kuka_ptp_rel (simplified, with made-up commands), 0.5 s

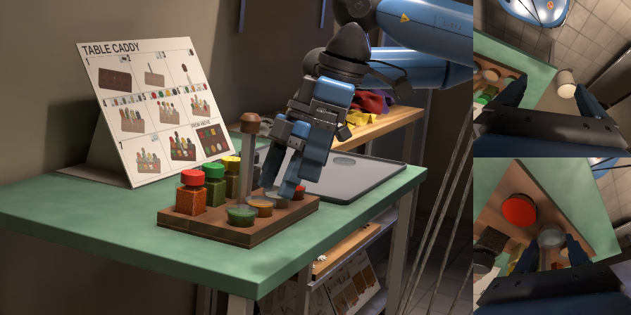R joints -28 -10 96 8 -68 -24, 385 -22 61, 22 26 -94, -77 64 0, 53. L joints 6 -33 134 0 -91 0, 267 238 174, 17 2 -98, -12 99 0, 94. Torso joints 830. Base. Camera 46 1284 422, 30 -93 -23, -94 -32 8

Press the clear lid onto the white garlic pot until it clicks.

R: PTP_REL {A1 -0.08, A2 -0.22, A3 0.33, A4 -0.04, A5 -0.07, A6 0.09}
R: GRIP(68.1)
L: PTP_REL {A1 0.00, A2 -0.12, A3 0.07, A4 0.00, A5 0.09, A6 0.00}
